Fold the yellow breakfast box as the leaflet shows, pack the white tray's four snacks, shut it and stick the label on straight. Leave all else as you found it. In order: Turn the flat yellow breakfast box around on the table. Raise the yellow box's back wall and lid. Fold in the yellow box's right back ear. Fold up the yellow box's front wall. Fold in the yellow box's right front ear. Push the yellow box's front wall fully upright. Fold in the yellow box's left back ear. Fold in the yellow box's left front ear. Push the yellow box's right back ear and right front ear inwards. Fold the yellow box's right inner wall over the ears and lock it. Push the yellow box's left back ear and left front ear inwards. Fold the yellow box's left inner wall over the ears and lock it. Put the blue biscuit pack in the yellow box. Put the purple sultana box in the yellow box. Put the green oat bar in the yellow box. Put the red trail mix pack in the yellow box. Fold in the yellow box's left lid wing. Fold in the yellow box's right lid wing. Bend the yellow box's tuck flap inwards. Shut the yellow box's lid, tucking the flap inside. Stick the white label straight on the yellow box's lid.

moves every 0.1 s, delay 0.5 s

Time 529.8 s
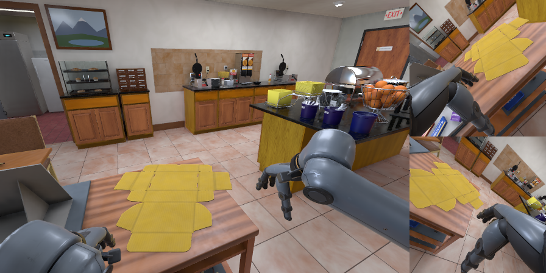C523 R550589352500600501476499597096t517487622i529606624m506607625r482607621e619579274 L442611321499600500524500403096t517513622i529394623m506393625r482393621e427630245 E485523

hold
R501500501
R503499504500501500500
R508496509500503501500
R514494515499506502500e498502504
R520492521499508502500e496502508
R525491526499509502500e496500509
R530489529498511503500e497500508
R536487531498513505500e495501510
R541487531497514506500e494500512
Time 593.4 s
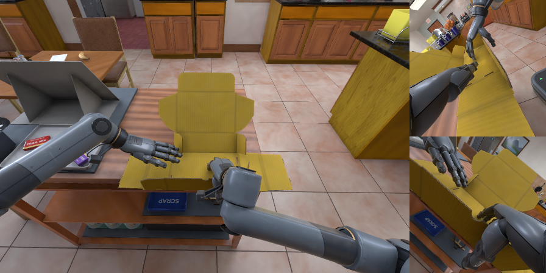C545 R511635333494599509487491599096t518492622i529606623m506608624r482607621e598606267 L450634347507600496401506485029t558397574i533357596m506347601r478356597e384583269 E500545

Li500500501
hold
Rm500490503 L501501502
L501502503i500501500
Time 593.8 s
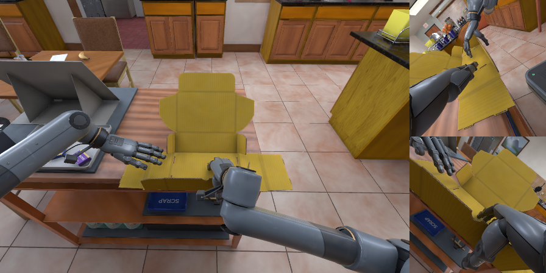C545 R511635333494599509487491599096t518492622i529606623m506607624r482607621e598606267 L440634347507600497401507490028t558397574i533357596m506347601r478356597e383582267 E500545

hold
Rt501501500m500489502 Li500500499
hold
Rt501500500
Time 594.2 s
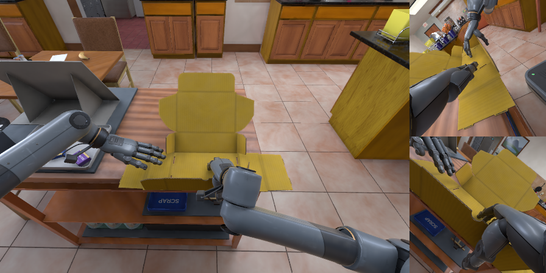C545 R511635333494599509487491599096t517491622i529606623m506607624r482607621e598606267 L440635347507600497401506490029t558397574i533357596m506347601r478356597e383582267 E500545

hold
hold
hold
L478503496502502501500
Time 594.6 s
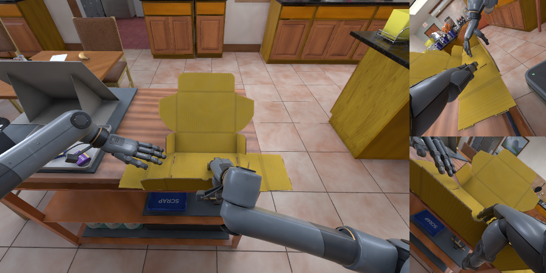C545 R511635333494599509487491599096t518491622i529606623m506607625r482607621e598606267 L440635347507600497401506490028t558397574i533357596m506347601r478356597e383582268 E500545

L458505489503504501500
L456506478502503500500e485485473
Rt499501500 L467507468501502500500e484480468
L481506459500502500500
L492504453499503500500
Rm500490502 L497503450499504501500
L501503451500503501500
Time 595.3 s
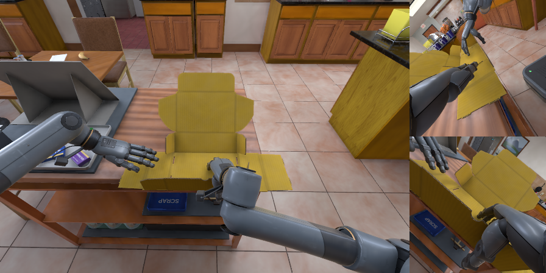C545 R511635333494599509487491599096t518491622i529606623m506607625r482607621e598606267 L431636345506600500400506493028t558397574i533357596m506347601r478356597e380580263 E500545

L514502457500500500500
L526502466499498500500e498473482
Rt501500500 L531501488498496500500e499487500
L529499510498495500500e501505514
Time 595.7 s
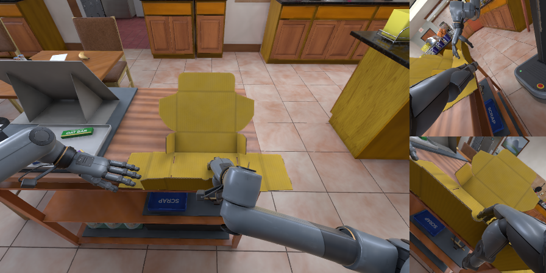C545 R511634333494599509487491599096t517492622i529606623m506607625r482607621e598606267 L421638325506600500400506498028t558397574i533357596m506347601r478356597e373567244 E500545

L521495528496496500500e501522523
Rm500489502 L513492536492496501500
Rm500489502 L510490535486493502500
Rt500499500 L512488531480489504500
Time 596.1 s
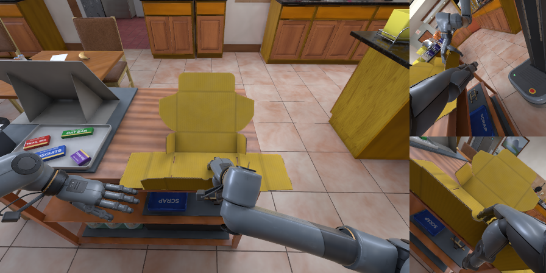C545 R511634333494599509487491599096t517492622i529606623m506608624r482607621e598606267 L429638308506600500400506498028t558397574i533357596m506347601r478356597e372557237 E500545

Rt500498500 L518485526476486506500
Rt500499500 L525484521475485508500r500499499
Rt500501500 L533487512478486507500
L539491503483487506500
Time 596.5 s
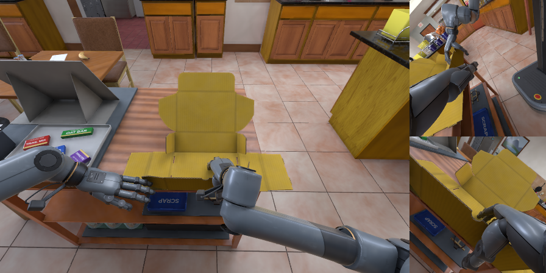C545 R511634333494599509487491599096t518492622i529606623m506608624r482607621e598606267 L436636317504600494400504491028t558397574i533357596m506347601r478356597e373564246 E500545

L534496495489491504500
L524500490495496501500
L508501496
L493500505501501499500
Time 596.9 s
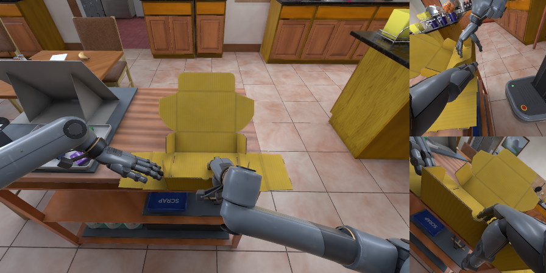C545 R511634333495599509487491599096t518490622i529606623m506607624r482607621e599606267 L443630327499593463404489473028t558397574i533357596m506348602r478356597e379573264 E500545

Rt499500500 L476501510506504498500
L462502510511507495500i500501501
L455503507515509491500i500501502
Rm500489503 L457503507519509487500i500500501
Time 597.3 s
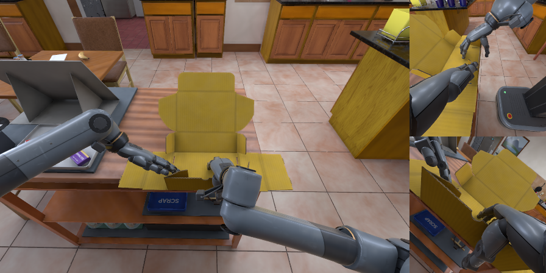C545 R511634333494599509487491599096t518492622i529606623m506607624r482607621e598606267 L457627325500585447410477464028t558397574i533358597m506347601r478355597e383577272 E500545

L470496513521510485500
L486488520521511485500
L501485524518511486500
L512487525512510487500e509513515
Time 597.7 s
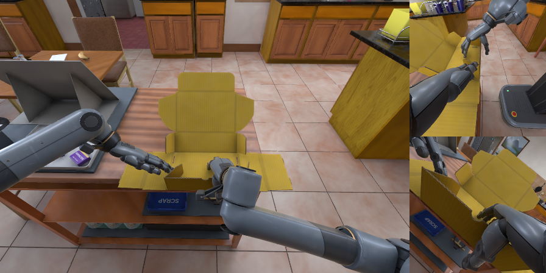C545 R511634333494599509487491599096t517492622i529606623m506607624r482607621e598606267 L445628328502590457406486468028t558397574i533358596m506347601r478355597e379574265 E500545

Rt501500500 L528491524501507489500
L541495522491505492500
L548498521485505495500
L549499521483504495500
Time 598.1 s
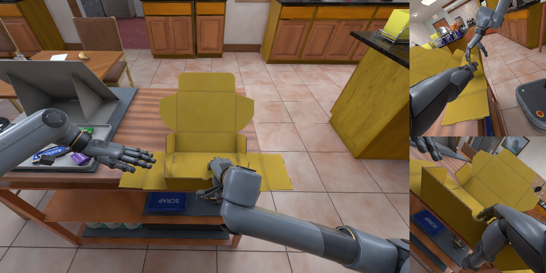C545 R511634333495599509487491599096t517492622i529606623m506608625r482607621e599606267 L436626334516597481403513481028t558397574i533357597m506347601r478355597e378575260 E500545

L549498521483504495500
L547498521484504495500
Rm500489502 L539498518487503496500
L528499512491502497500
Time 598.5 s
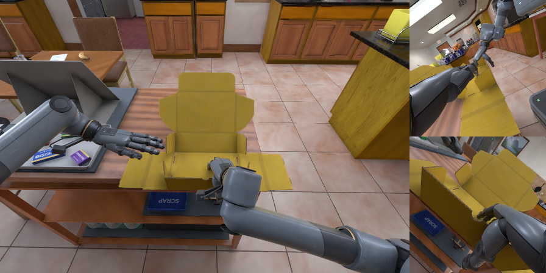C545 R511634333495599509487491599096t518492622i529606623m506607625r482607621e599606267 L447622344531593482405530492028t558397574i533357597m506347601r478355597e385582271 E500545

L514500506495501499500
hold
Rt499500500
hold
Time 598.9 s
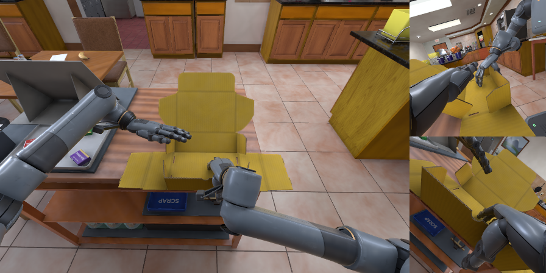C545 R511634333494599509487491599096t518492622i529606623m506607625r482607621e598606267 L470620352536582455407535490028t558397574i533357597m506347601r478355597e406587293 E500545

L500500502
hold
hold
Rm500489501 L500501501
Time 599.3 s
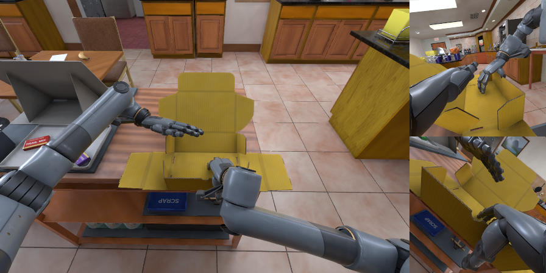C545 R511634333494599509487491599096t518492622i529606623m506607625r482607621e598606267 L475620354536578449407535489028t558397574i533357597m506347601r478355597e410587296 E500545

Lt504504499i499508509m500509509r501509509
Li499506507m500511511r501511511
Li499507507m500512511r501511510
Lt503505498i499511510m500513510r501512509
Lt502505497i499511509m500513509r501512509
Rt501500500m500488503 Lt502506497i499512509m500513508r501513508
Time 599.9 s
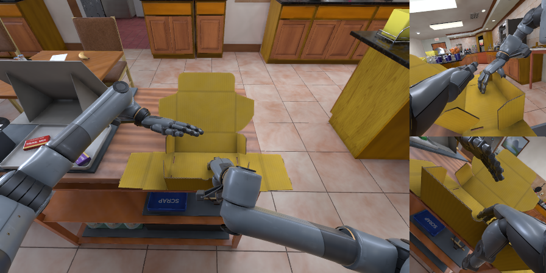C545 R511634333494599509487491599096t517491622i529606623m506607624r482607621e598606267 L475620354536578450407535489028t558397574i533357597m506347601r478356597e409587296 E500545

Lt504507497i499512508m500514507r501513507
Lt508508497i499513507m500514507r501514506
Lt510507498i499513506m500515506r501514505
Li499514506m500515505r501514505
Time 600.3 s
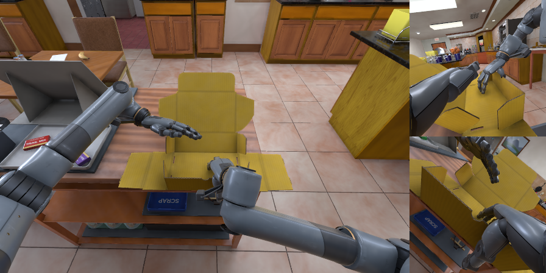C545 R511634333494599508487491599096t517492622i529606623m506607624r482607621e598606267 L475620354536578450407535489021t562401573i532366606m506360614r480368609e409587296 E500545

Li499514505m500515504r501514504
Li499514504m500515503r501514503
Rt499500500 Li499514503m500515502r501515502
Rm500488503 Li499514502m500515501r501515501
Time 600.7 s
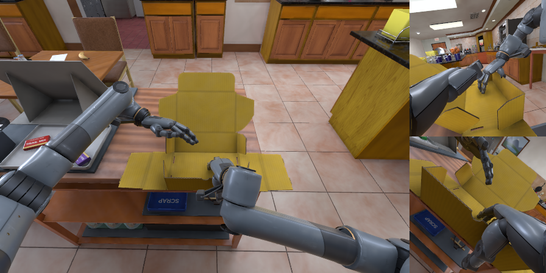C545 R511634333494599508487491599096t518492622i529606623m506607624r482607621e598606267 L475620354536578450407535489012t565409569i530383619m506378624r481385618e409587296 E500545

Li499514501m500515500r501514500
Li499515501m500515499r501514499
Li499514500m500515499r501514499
Li499512499m500515498r501512498
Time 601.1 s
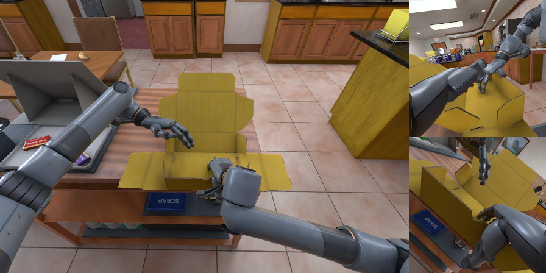C545 R511634333494599509487491599096t518492622i529606623m506607624r482607621e598606267 L475620354536578450407535489000t573413568i528403626m506398630r483404624e409587296 E500545

Lm500512497r501509498
Li500505499m500508497r500505498
Li500504499m500505497r500503498
Li500504498m500504498
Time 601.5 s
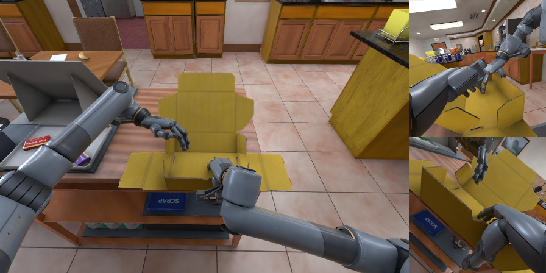C545 R511634333494599509487491599096t517491622i529606623m506607625r482607621e598606267 L475620354536578450407535489000t573413568i527418627m506415630r485420624e409587296 E500545

hold
Li500502499
hold
hold
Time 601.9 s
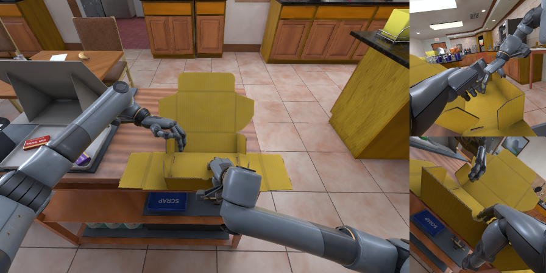C545 R511634333494599509487491599096t517491622i529606623m506607625r482607621e598606267 L475620354536578450407535489000t573413568i526430627m506431627r486433622e409587296 E500545

Rt501500500m500489502
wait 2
L500506502
L499512503500499499500
L498519504
Rt499500500 L498523505500499500500
L499521503501500500500e504502501
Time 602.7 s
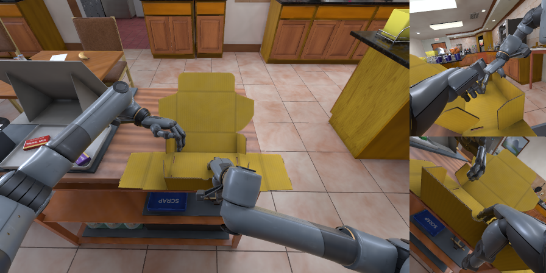C545 R511634333494599509487491599096t518491622i529606623m506607625r482607621e598606267 L475620354536578450407535489000t573413568i525435625m506435625r486434621e409587296 E500545

L499517500503500500500
L499512496506501499500
L499508492509502498500
L499507490510502498500
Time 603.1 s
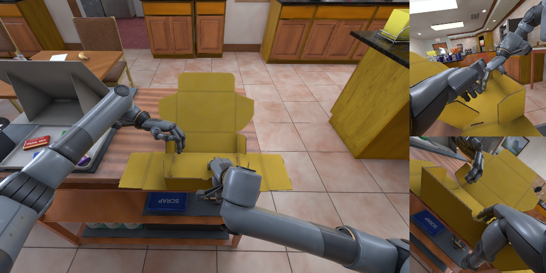C545 R511634333494599509487491599096t518491622i529606623m506607625r482607621e598606267 L474625355537578450408536488000t573413568i525435625m506435625r486434621e412589296 E500545

L499508488508501498500
L499507487505501499500
L499507486
L500507486500500500500
